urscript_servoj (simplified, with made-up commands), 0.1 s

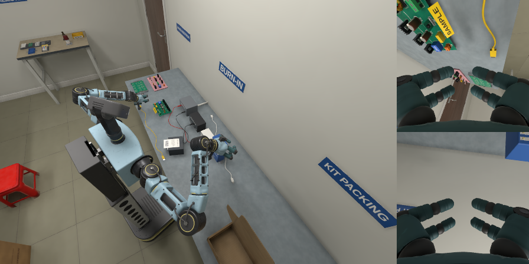R joints 71 92 -38 134 65 -86 -42, 463 -387 393, 77 -28 -58, 24 96 -14, 25, tips 19 -20 109, 19 20 109, -19 20 109, -19 -20 109. L joints 57 105 -81 120 42 -45 11, 434 536 114, 56 35 -75, -76 58 -30, 26, tips 19 21 109, 19 -21 109, -19 -21 109, -19 21 109. Torso joints 686. Base. Camera -15 -636 1146, 43 45 -78, 74 -67 2
right: servoj([1.2396, 1.6036, -0.6673, 2.3319, 1.1431, -1.4925, -0.7264])
right: rq_move(199)
right: set_thumb([0.019, -0.020, 0.109])
right: set_index([0.019, 0.020, 0.109])
right: set_middle([-0.019, 0.020, 0.109])
right: set_ring([-0.019, -0.020, 0.109])
left: servoj([0.9998, 1.8366, -1.4078, 2.0920, 0.7269, -0.7909, 0.1971])
left: rq_move(196)
left: set_thumb([0.019, 0.021, 0.109])
left: set_index([0.019, -0.021, 0.109])
left: set_middle([-0.019, -0.021, 0.109])
left: set_ring([-0.019, 0.021, 0.109])
set_torso([0.686])
set_base([0.000, 0.000, 0.0000])

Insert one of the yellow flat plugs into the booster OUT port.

right: servoj([1.2391, 1.5993, -0.6672, 2.3300, 1.1408, -1.4956, -0.7268])
right: rq_move(198)
right: set_thumb([0.019, -0.020, 0.108])
right: set_ring([-0.019, -0.021, 0.109])
left: servoj([1.0082, 1.7358, -1.2548, 1.7322, 1.4020, -1.0186, -0.2853])
left: rq_move(195)
left: set_index([0.019, -0.021, 0.110])
